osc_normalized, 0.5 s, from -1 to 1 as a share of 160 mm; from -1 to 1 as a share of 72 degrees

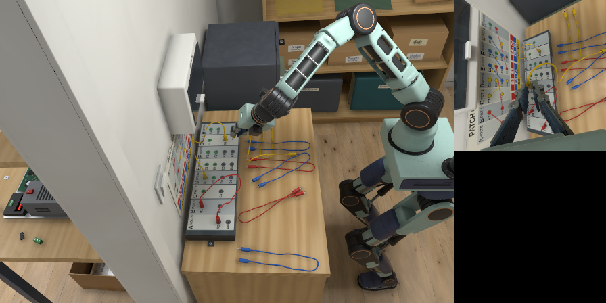R 625 50 1062, 46 -38 -80, -89 -20 -42, 12. Base. Camera 506 942 2005, 12 -65 -75, -99 -7 -10

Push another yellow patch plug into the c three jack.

[0.269, 0.408, -0.537, -0.162, 0.193, 0.197, 1.00, 0.000, 0.000, 0.000]
